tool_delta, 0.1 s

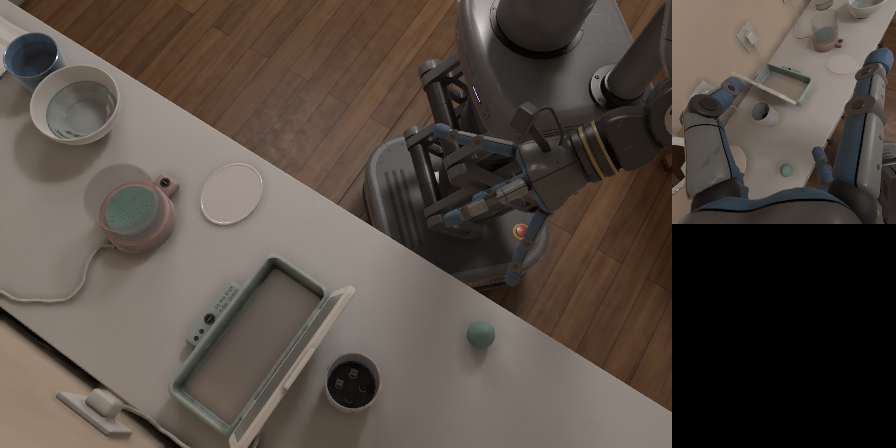R 153 631 249, -79 59 -20, 44 76 49, 110, tips 0 -62 123, 93 0 111, 0 61 123, -93 0 111. Camera 950, 0 94 34, 100 0 0

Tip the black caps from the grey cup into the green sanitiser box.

R485505514497500518501t500500500i502500497m500501500r498500497
